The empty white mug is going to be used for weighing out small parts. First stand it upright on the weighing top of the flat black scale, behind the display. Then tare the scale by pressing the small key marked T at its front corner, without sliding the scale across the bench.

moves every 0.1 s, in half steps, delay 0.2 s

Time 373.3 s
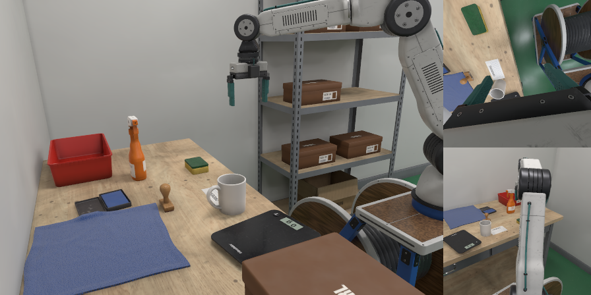C519 R519557523500600500591500540110

hold
R497504490500506500500
R494510476500514500500
R488516455500524500500
R483524436500532500500
R477530423500536500500
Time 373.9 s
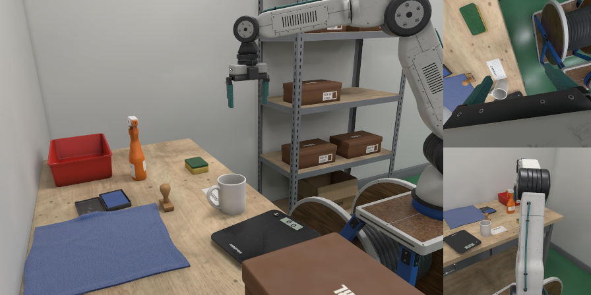C519 R518559520500600500594500533110

R476532419500536500500
R477532417500536500500
R477532415500536500500
R479532418499536502500
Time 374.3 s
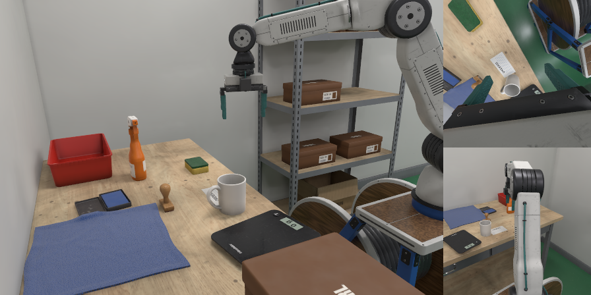C519 R513565503500600501600500507110

R478536420497536501500
R478538420498536499500
R477540422500536500500
R478546426500536500500
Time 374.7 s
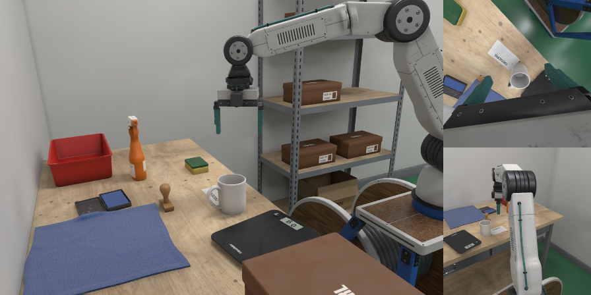C519 R509573485500600500598500479110

R481548434499536502500
R485548448499536502500
R490546462498536499500
R493540478498532499500
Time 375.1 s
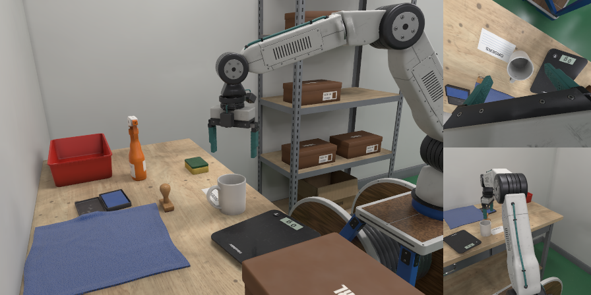C519 R504583469500600501588501453110

R498526489500526500500
R499516497500516500500
R500506500
R502500501499502502500
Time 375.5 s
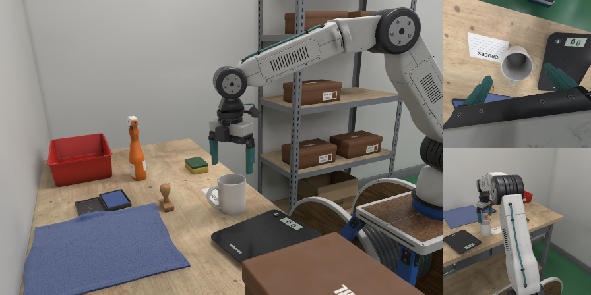C519 R503591464500600500575500434110

hold
hold
R499508502
R500524500
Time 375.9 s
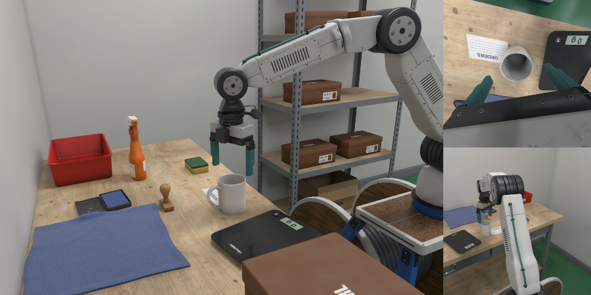C519 R503591464500600500574500433110

R502540501
R502552501
R500554500
R500552500
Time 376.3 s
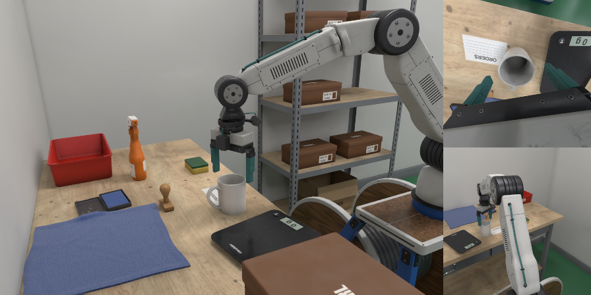C519 R503598465500600500574500433110

R502542501
R502528501
R500516500
hold
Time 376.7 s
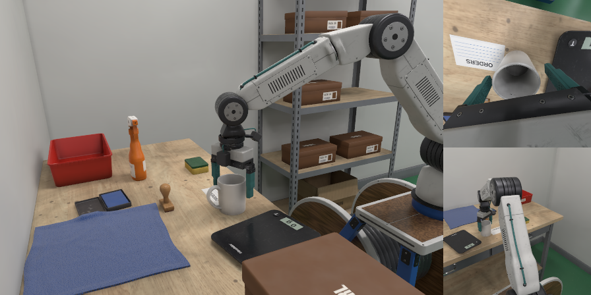C519 R503608465500600500574500433110

hold
R502500501500500500460
R500500500500500500460
R500500500500500500460
hold
R500500500500500500460
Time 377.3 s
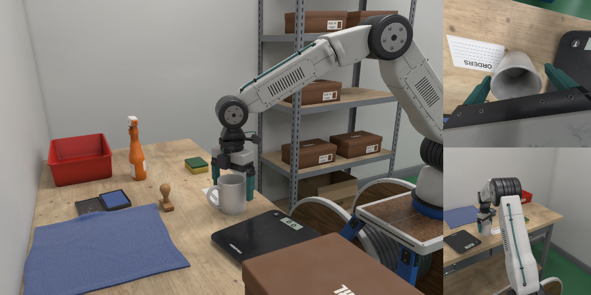C519 R503609465500600500574500433110

R500500500500500500488
hold
R500486500500500500500
R500468500
R504444489
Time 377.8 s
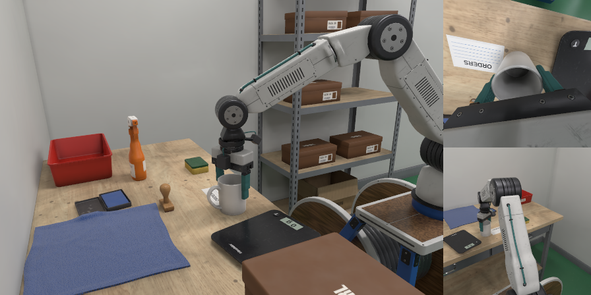C519 R503609465500600500574500433078

R511428470
R518438445
R527468420
R531490407
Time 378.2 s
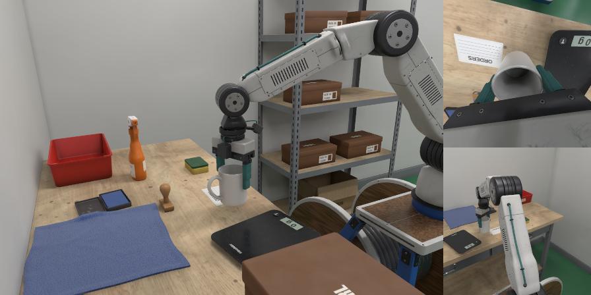C519 R504599461500600500574500433078

R533496403
R532500405
R533502408
R530510417
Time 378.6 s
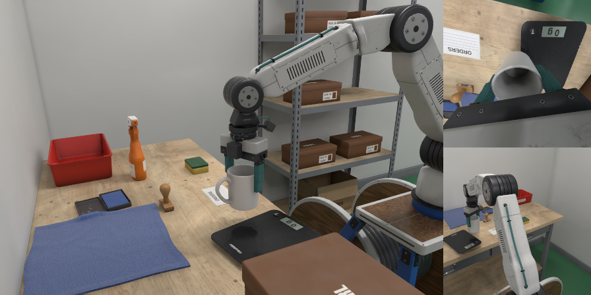C519 R511595442500600500574500433078

R524522434
R513528458
R507526481
R502518494
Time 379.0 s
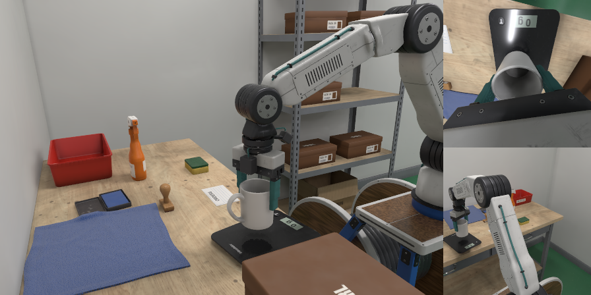C519 R517598424500600500574500433078

R501506498
hold
hold
hold
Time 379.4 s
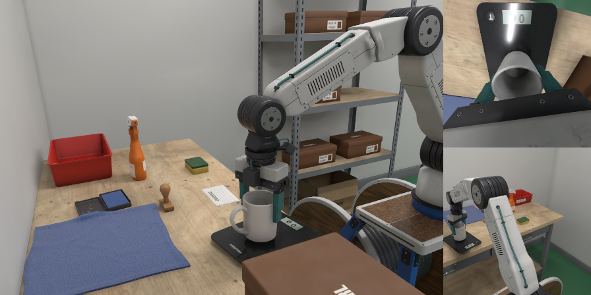C519 R518602422500600500574500433078

R500500500
R500506500
R500508500
R500508500
R502508501
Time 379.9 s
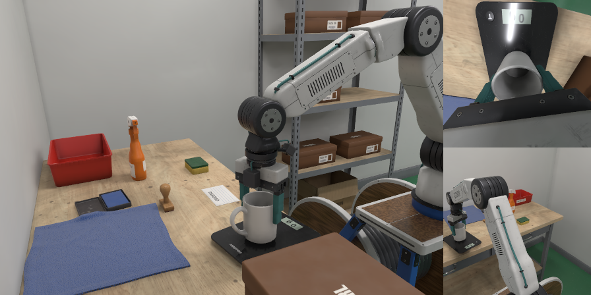C519 R518603421500600500574500433078

R502506501
R500502500
hold
hold
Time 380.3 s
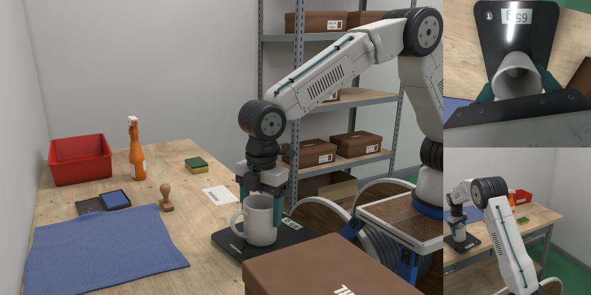C519 R518605421500600500574500433078

R499500502500500500532
R499502502
hold
hold
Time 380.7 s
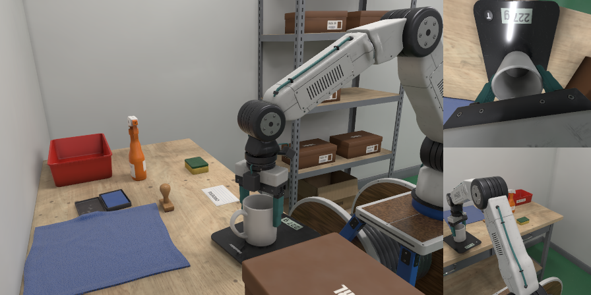C519 R518605422500600500574500433078

hold
hold
hold
R501490498
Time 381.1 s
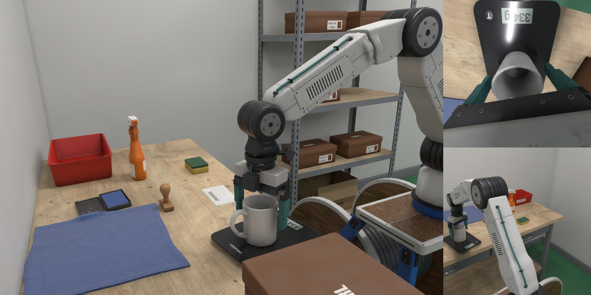C519 R518605422500600500574500433110

R500474500
R502454501
R500438500
R500440500
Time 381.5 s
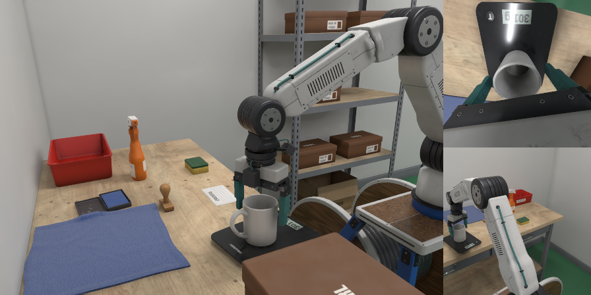C519 R518602422500600500574500433110

R500456500
R500474500
R500490500
hold
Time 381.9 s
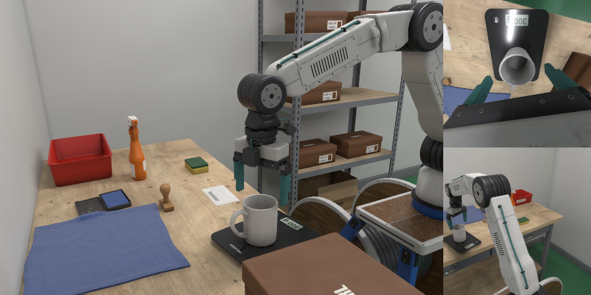C519 R518591422500600500574500433110

hold
R510500519500500500460
R522498540500500500460
R533498561500500500460
R540504576
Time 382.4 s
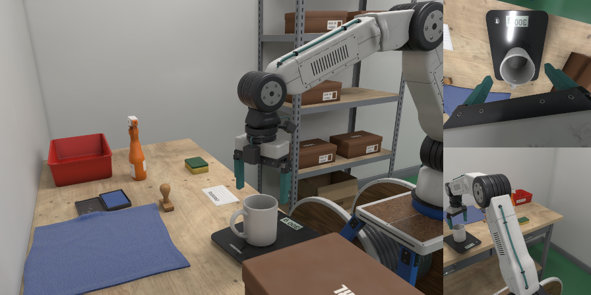C519 R519590423500600500574500433110

R544516584500500500460
R542536579500500500460
R530562558500500500460
R519582535500500500460
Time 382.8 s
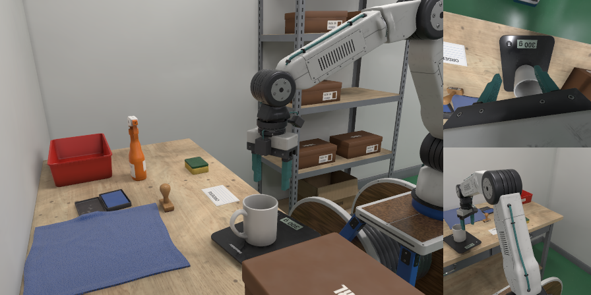C519 R527591439500600500574500433070

R509580516
R504566506502500501460
R502548501502500501470
R500530500500500500500
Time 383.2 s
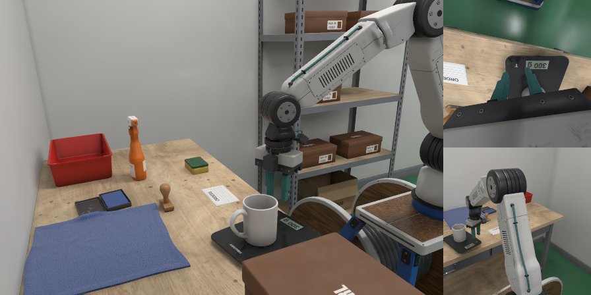C519 R532607448500600499574500433030

R500516500
hold
hold
hold
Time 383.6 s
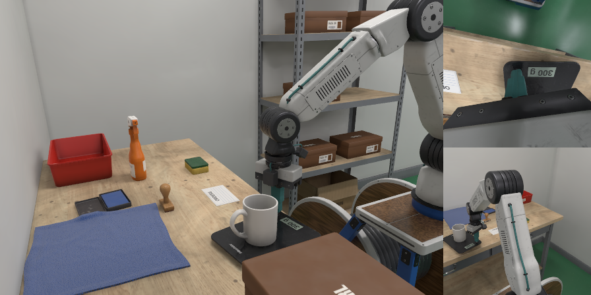C519 R532615448500600500574500433000

R500502500
R500506500
R498508499
R498508499
R500508500
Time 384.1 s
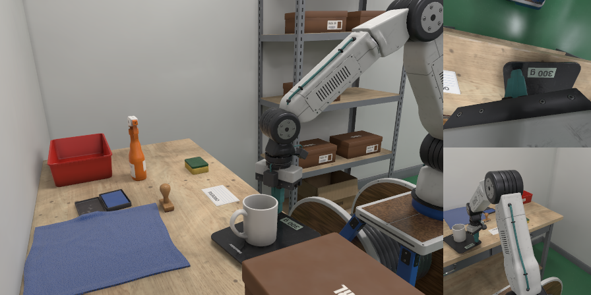C519 R532615448500600500574500433000

R500510500
R500508500
R500506500
hold
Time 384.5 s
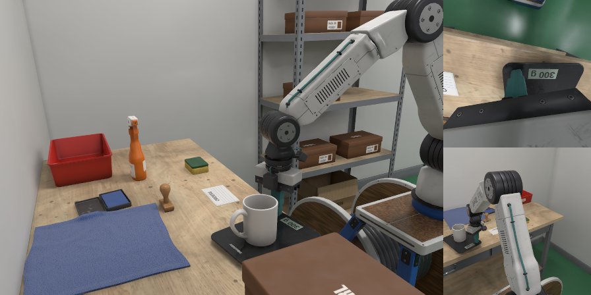C519 R532617448500600500574500433000

hold
R500486500500500500540
R500462500500500500540
R500432500500500500540
R500412500500500500540
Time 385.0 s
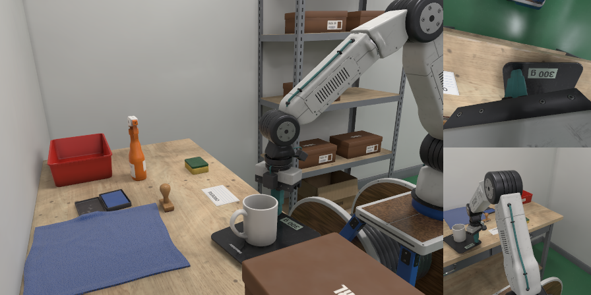C519 R532615448500600500574500433000

R502406501500500500540
R502410501500500500540
R500424500500500500540
R500440500501500498540
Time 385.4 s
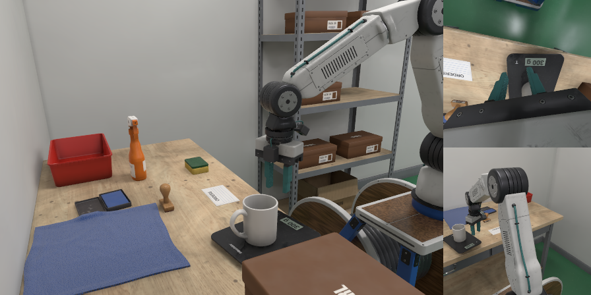C519 R532596448499600500574500433055

R500456500501500498530
R500472500
R500486500
hold
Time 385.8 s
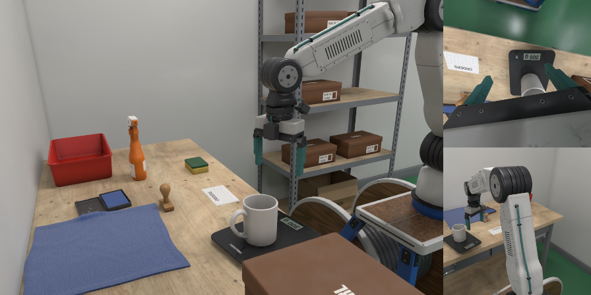C519 R532584448500600500574500433110

hold
hold
hold
hold
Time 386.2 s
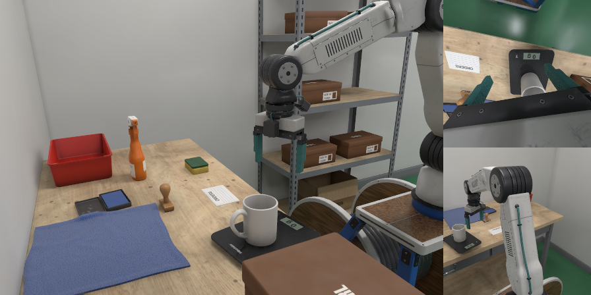C519 R532583448500600500574500433110

hold
hold
hold
hold
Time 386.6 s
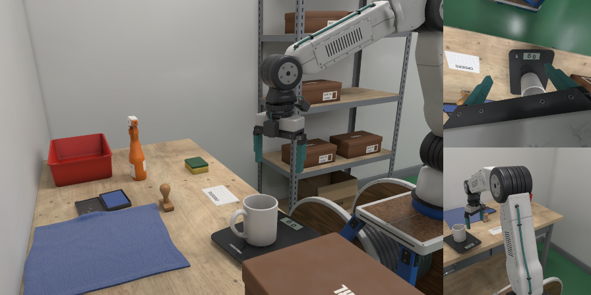C519 R532583448500600500574500433110

hold
hold
hold
hold
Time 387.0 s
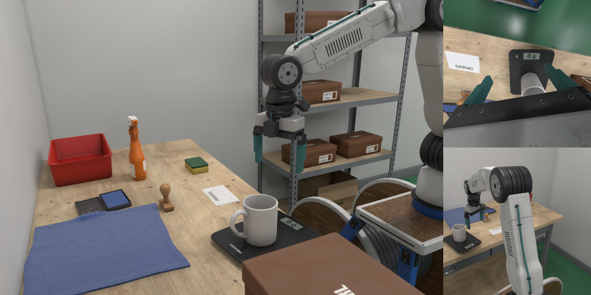C519 R532583448500600500574500433110

done
